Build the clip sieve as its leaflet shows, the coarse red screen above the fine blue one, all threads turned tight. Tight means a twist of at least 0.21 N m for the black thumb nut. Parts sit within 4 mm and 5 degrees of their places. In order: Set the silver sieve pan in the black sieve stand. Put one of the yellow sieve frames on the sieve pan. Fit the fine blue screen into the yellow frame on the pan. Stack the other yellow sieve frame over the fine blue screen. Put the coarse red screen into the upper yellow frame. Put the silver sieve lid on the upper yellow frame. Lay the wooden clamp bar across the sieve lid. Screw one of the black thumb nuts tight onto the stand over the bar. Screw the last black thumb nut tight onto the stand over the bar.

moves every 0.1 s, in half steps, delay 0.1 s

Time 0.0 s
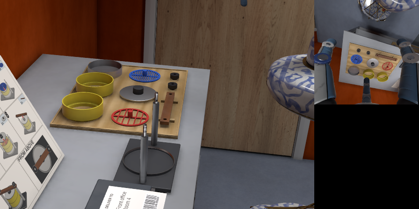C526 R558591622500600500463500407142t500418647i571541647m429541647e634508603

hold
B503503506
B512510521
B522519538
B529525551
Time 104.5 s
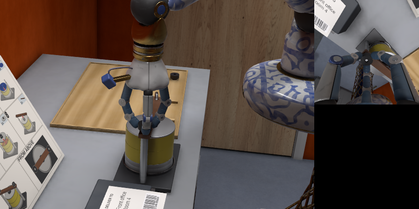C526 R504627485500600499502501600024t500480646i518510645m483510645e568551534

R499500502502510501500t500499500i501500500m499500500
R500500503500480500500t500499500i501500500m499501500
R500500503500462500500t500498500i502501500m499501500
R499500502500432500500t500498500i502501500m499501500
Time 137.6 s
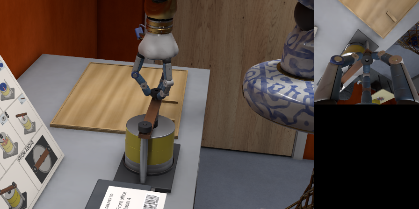C526 R510626526500600500600500500024t500481646i518511646m482510645e561530578

hold
R502502501500516500500t500512494i486491492m514492493
R503502500500538500500t500513494i485490492m515491492
R503502500500568500500
R502502501500594500500t500514493i484490491m516491491
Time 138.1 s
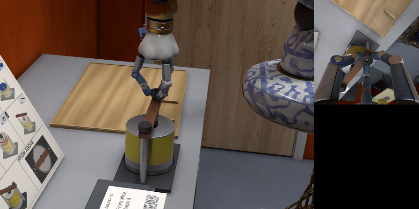C526 R510627526500600500599500487023t500481646i518510645m483510645e562529578

R502502501500608500500i483490491m516490491
R502502501498612499500
R502502501498610499500t500515493i482490490m517489491
R503502500500610500500i482489490
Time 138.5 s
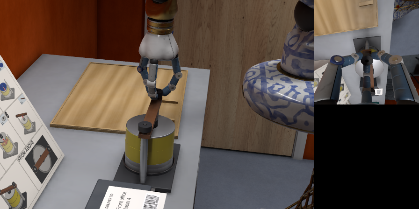C526 R510627526500600500562500422023t500481646i518510645m483510645e565528573

R501502498500610500500m518489490
R500502500500612500500
R500502500498610499500e515498471
R500504500498610499500
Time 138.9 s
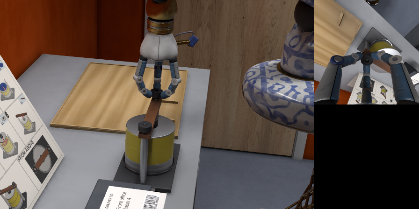C526 R510627526499600500484500401023t500482646i518510645m483510645e568526569

R500504500500610500500
R500502500500612500500
R500504500500612500500
R500504500500610500500i481490490m516489491
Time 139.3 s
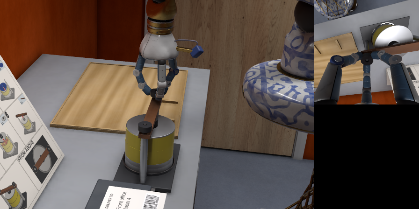C526 R510627526500600500417500445023t500481646i518510645m483510645e572526563

R500504500500610500500
R499504502500612500500
R499504502500610500500
R499504502500610500500
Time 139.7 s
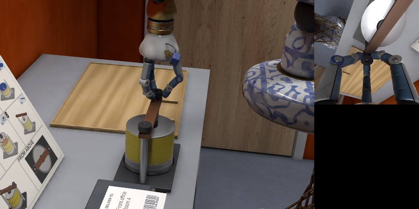C526 R510627525500600500403500525023t500481646i518510645m483510645e574526559

R499504502500610500500
R500504503500610500500
R500504503500610500500
R500504503500610500500i482491490m515489491
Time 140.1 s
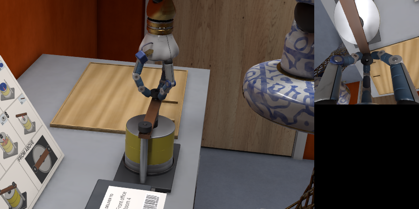C526 R510626525500600500453500588023t500481646i518510645m483510645e577527554

R499504504500610500500
R499504504501602498500t500511495i486493493m512492494
R500504503501560498500t500504498i495498498m505498498
R500504503503512500500t500499500i501500500m500501500
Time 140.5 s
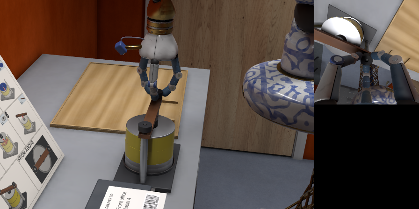C526 R510626525500600499531501595023t500481646i517510645m482509645e579528550

R500504503502482501500i502501500m500501500
R500504503500462500500t500499500i502501500m499502500
R502502501500434500500t500499500i503501501m499502500
R502500501500408500500t500495500i505503501m496504500
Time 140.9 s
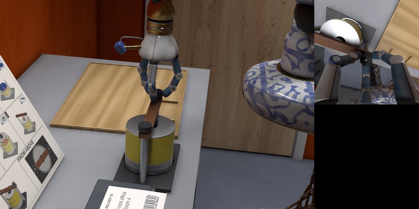C526 R510627525500600500524500597028t500478646i519510645m481510646e579528550

R502498501500396500500t500494500m495504501
R500498500500392500500m496502501
R498498499500392500500
R498498499500392500500i501501500m499500500
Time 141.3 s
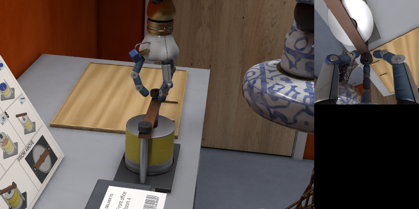C526 R510627526500600500451500587039t500472647i523513646m477514646e576527555

R500498500500394500500
R500498500500396500500
R500500500500394500500e491498514
R500500500500394500500
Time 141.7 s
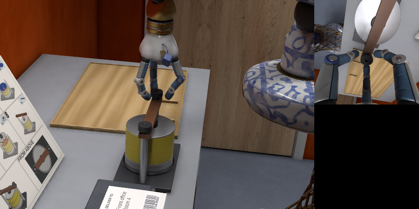C526 R510627526500600500403500524040t500471647i524514646m476514646e574526559

R501500498500392500500
R500498500500394500500
R500498500501394498500
R500500500501394498500
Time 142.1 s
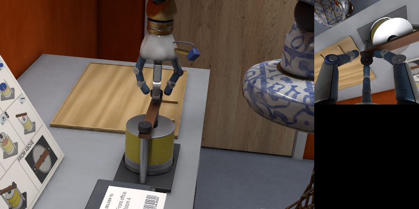C526 R510627526500600500416500445040t500471647i524514646m476514646e572526563

R500500500500394500500
R502500501500394500500
R502500501500394500500
R500500500500392500500
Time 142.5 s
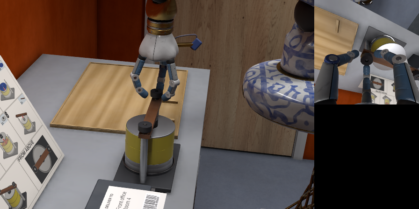C526 R510627526500600501482501402040t500471647i524514646m476514646e569526568

R500500500500394500500
R501500498500394500500
R500498500500392500500
R500498500500392500500
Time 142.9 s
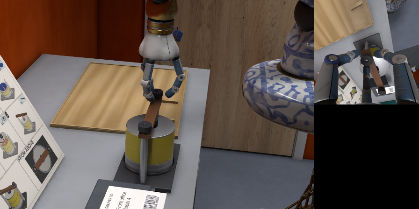C526 R510627526500600500559500419040t500471647i524514646m476514646e566527573

R500500500500394500500
R500500500500394500500t500503500i498499500m502499500
R500500500500394500500t500505500i497498500m504498500
R500500500500400500500t500505500
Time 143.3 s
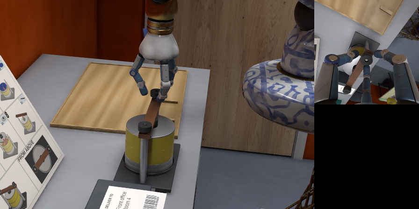C526 R510627526500600500599500489040t500472647i524514646m476514646e562529578

R500500500500418500500t500505500i497498500m504498500e491506514
R500498500500440500500t500505500i497498500m504498500
R500500500500468500500i497498500
R500500500i496498500m503498500
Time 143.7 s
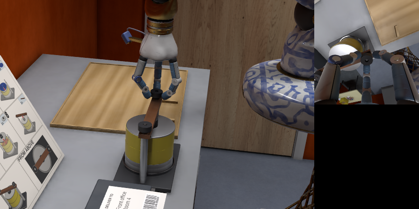C526 R510627526500600500587500549030t500478647i521512646m480512646e560531581

Rt500503499i497499499m503498499
R502500501500500500500t500508496i491495496m510494495
Rt500511495i488493494m513492493
R500500500500504500500t500510496i490495495m511494494
R502498501500518500500i490495495m511494495
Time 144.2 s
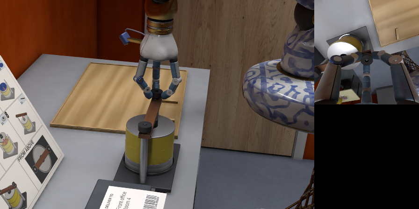C526 R510627525500600500585500553025t500480646i518510646m482510646e559531581

R502498501500536500500t500510496i489495495
R502498501500564500500m511493495
R502498501500590500500t500511495i488494494m513492493
R502498501500602500500t500513494i486493493m515491492
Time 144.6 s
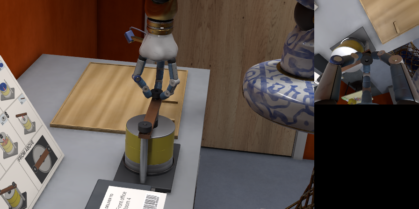C526 R510627526500600500596500527024t500480646i518510646m482510646e561530580

R502498501500602500500t500514493i485492492m516490491
R500498500500602500500
R500498500500604500500m517490491
R502498501500602500500i484491491m517490490
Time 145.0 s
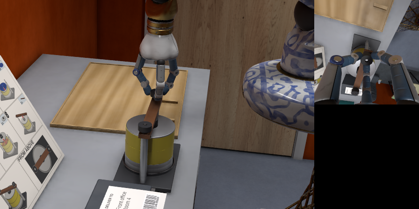C526 R510627526500600500587500452024t500481646i518510645m482510646e564528575

R502498501500604500500t500514493m518489490
R500498500500602500500
R500498500500602500500
R500500500498604499500t500515493i483490490m518489489
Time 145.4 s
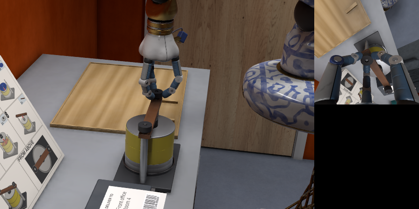C526 R510627526500600500528501404024t500481646i518510645m483510646e567527570

R500500500498602499500
R502498501500602500500
R502498501500604500500
R500500500500604500500
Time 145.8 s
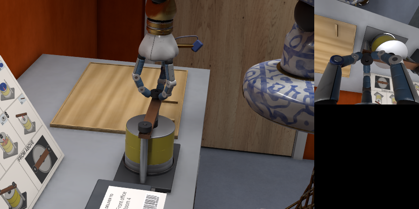C526 R510627526500600500452500412023t500481646i518510645m483510645e570526566

R500500500501602498500
R500500500500602500500
R500500500500602500500
R500500503500602500500
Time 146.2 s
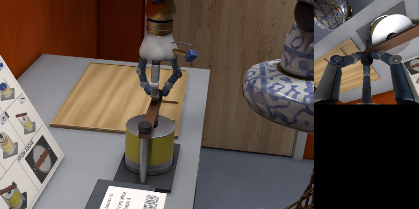C526 R510627525500600500404500473023t500481646i518509645m483510645e572526562

R499500502500602500500
R499500502500604500500i481491490m518488490
R499500502500604500500
R500500503500602500500
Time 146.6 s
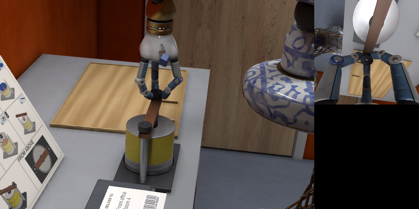C526 R510627525501600500413501549023t500481646i518509645m483510645e574526558

R500500503502602501500e517504473
R500500503502602501500
R500500503500602500500
R500500503500604500500i482491491m517489490
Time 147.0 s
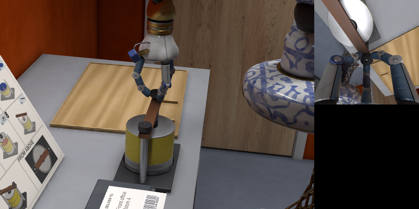C526 R510627525500600500472500596023t500480646i518509645m483510645e578527553

R500500503500596500500t500512495i487494493m513492493
R500500503500554500500t500504498i496498498m505497498
R500500503501510498500t500499500i501500500m500501500
R500500503503480500500i501501500m499501500
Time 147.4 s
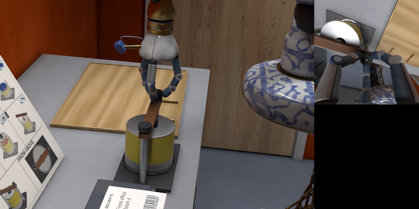C526 R510627525500600499534501594024t500480646i518509645m483509646e580528549

R500502503502460501500t500499500i502501500m499501500
R502500501500432500500t500499500i502501500m499502500
R500500500500406500500t500495500i505503501m496503500
R500500500500394500500t500494499m495503500
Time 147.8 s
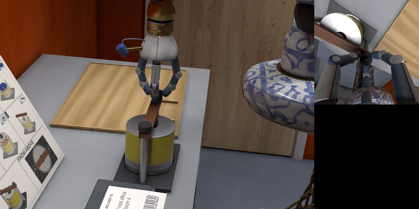C526 R510627526500600500505500600029t500477647i520510645m481510646e578528551

R500498500500392500500i504503501
R500498500500394500500t500498500m497502501
R500500500500394500500
R500500500498392499500
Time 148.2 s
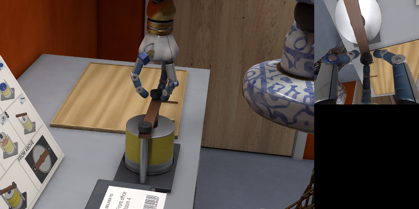C526 R510627526500600500431500572040t500471646i524513646m476513646e576527556

R500498500498392499500
R500498500500394500500
R500498500500394500500
R500500500500392500500
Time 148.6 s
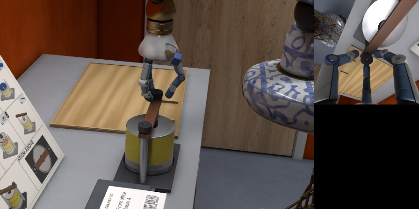C526 R510627526500600500400500499040t500472646i524514646m475514647e573526561

R500500500500392500500
R500500500500394500500
R500498500500394500500
R500498500500394500500e491500514
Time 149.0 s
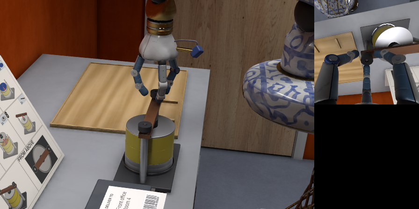C526 R510627525500600500432500426040t500472647i524514646m475514647e570526565

R500500500500392500500
R500500500500394500500
R500500500500392500500
R500500500500392500500
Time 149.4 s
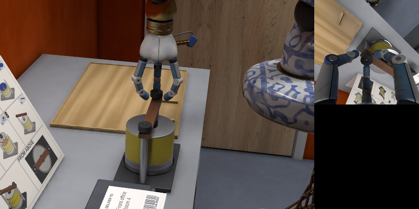C526 R510627526500600500507500400040t500472647i524514646m475514647e568527569

R500500500500394500500
R502498501499394502500
R502498501499394502500
R500500500502394501500
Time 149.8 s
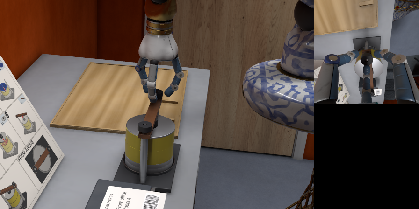C526 R510627526500600500578500438040t500472647i524514646m475514647e565528574

R498500499502394501500t500503500i498499500m503498500
R500500500500392500500t500505500i496498500m505497500
R502500501500396500500
R500500500500418500500t500505500i496498500m505497500
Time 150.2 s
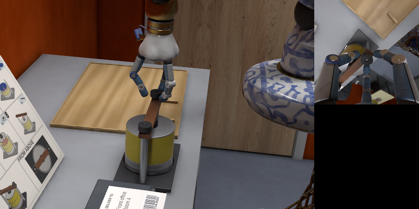C526 R510627525500600500599500515036t500474647i523513646m477513647e561530579

R500498500500442500500t500505500i496498500m504498500
R500498500500468500500t500501500i498499500m503498499
Rt500506497i491495496m510495495
Rt500511495i486492493m516491492
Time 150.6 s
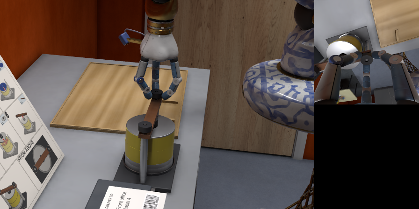C526 R510627526500600500582500557028t500478647i519511647m481511647e559531582

Ri487492493m515492492
R500498500500502500500i487492493m515492492
R500498500500516500500
R500498500498536499500
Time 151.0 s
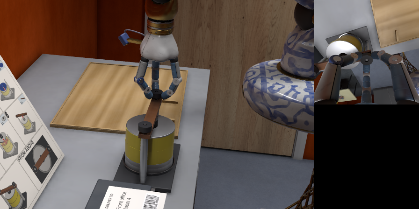C526 R510627526500600500583500556025t500480646i518510646m482510646e559531582

R500498500498566499500i486493493
R499498502500592500500
R502498501500602500500t500511495i485493493m516491492
R502498501500602500500t500513494i483492491m518490490
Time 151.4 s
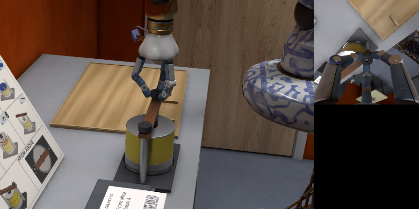C526 R510627525500600500600500504024t500480646i518510646m483510646e561530579

R500498500500604500500t500515493i481490490m520489489
R500498500500604500500i481490489m521489488
R502500501500602500500
R502500501500604500500
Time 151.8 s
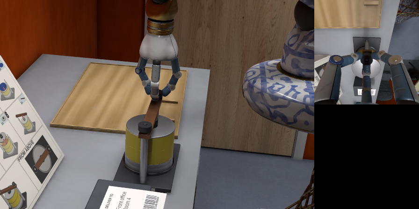C526 R510627525499600500573500431024t500480646i517510646m483510646e564528574

R500498500500604500500
R500498500500602500500
R500500503498602499500
R500500503498604499500
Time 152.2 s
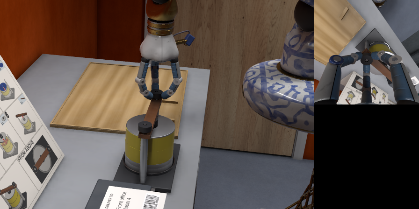C526 R510627525499600500503500400024t500480646i517510645m483510646e567527570

R502500501501604498500
R500498500501604498500
R500500500500604500500
R502500501500604500500e517498475
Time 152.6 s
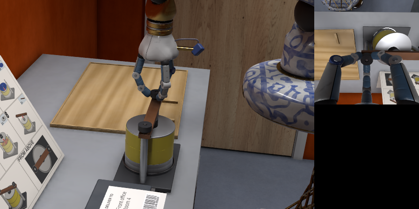C526 R510627525500600501431501428024t500480646i518510645m483510646e570526565

R500500503500602500500
R499500502500602500500
R500500503500602500500
R502500501500604500500
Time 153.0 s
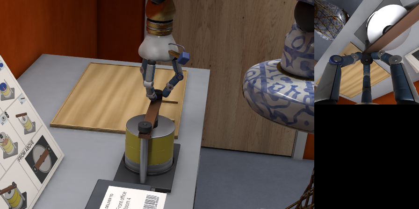C526 R510627525501600500400501498024t500480646i518510645m483510646e573526560

R500500500500604500500
R499500502500604500500
R500500503500604500500
R500500503502602501500
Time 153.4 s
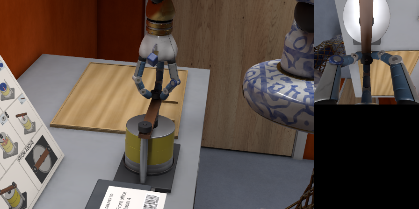C526 R510627525501600500429501570024t500480646i518510645m483510646e575527556

R500500503502604501500
R500500503500604500500m519488489
R500500503500602500500
R500500503500596500500t500512495i485493493m515491492
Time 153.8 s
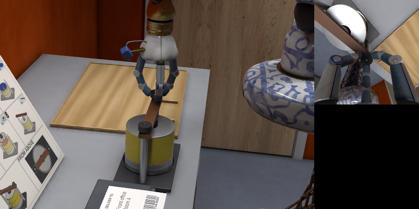C526 R510627525500600499500501600024t500480646i518509645m483509646e578527552

R500500503500556500500t500504498i495498498m506497498
R500500503501510498500t500499500i501500500m500501500
R499500502503480500500i502501500m500501500
R499502502502460501500t500499500i502501500m499502500
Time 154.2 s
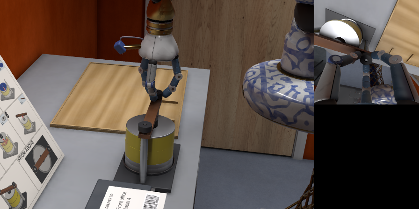C526 R510627525501600500530500595027t500478646i518510646m481509647e579528549

R502502501500432500500t500498499i503501500m499502499
R502500501500406500500t500495499i504503500m495504499
R500498500500394500500t500495500i504503501m495504500
R500498500498394499500t500495501
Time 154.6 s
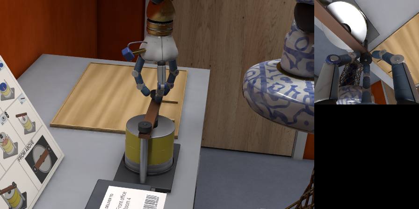C526 R510627526500600500474500597034t500474645i522512646m479512646e577527552

R498498499498392499500t500498501i502502501
R500500500500392500500
R501500498500392500500i501501500m499500500
R500498500500392500500
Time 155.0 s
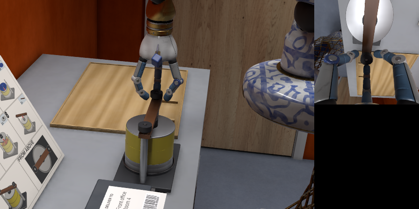C526 R510627526500600500411500546040t500471646i524514647m476514646e575526557

R500498500500394500500e493498515
R500500500500394500500
R500500500500392500500
R500498500500394500500
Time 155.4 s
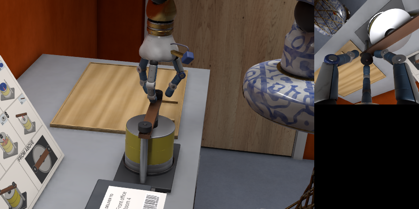C526 R510627525500600501406500467041t500471646i524514646m476514646e572526561

R500498500500392500500
R500500500500394500500
R500500500500394500500
R500500500500394500500
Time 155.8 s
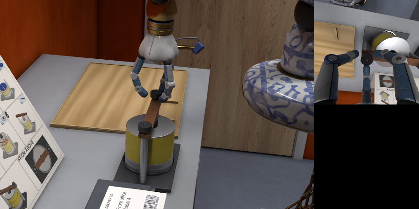C526 R510627526499600500459500409041t500471646i524514646m476514646e570526566

R500500500500392500500
R500500500500394500500
R502498501500392500500
R500498500502392501500
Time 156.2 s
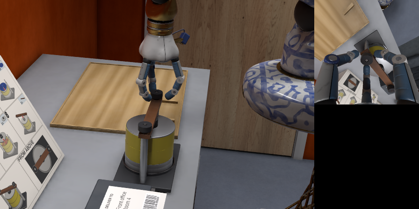C526 R510627526500600500539500408041t500471646i524514646m476514646e567527571

R500500500502392501500
R500500500500394500500
R500500500500394500500
R500500500500392500500t500502500i498499500m502499500
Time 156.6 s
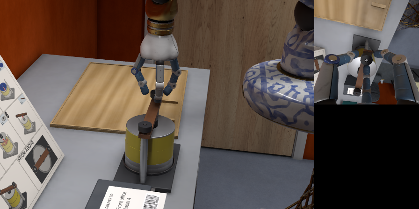C526 R510627526500600500594500466041t500471646i524514646m476514646e563528576

R500498500500392500500t500505500i496498500m504498500e488508518
R500498500500398500500
R500500500500418500500t500505500i496498500m504498500
R500500500500440500500t500505500i496498500m504498500
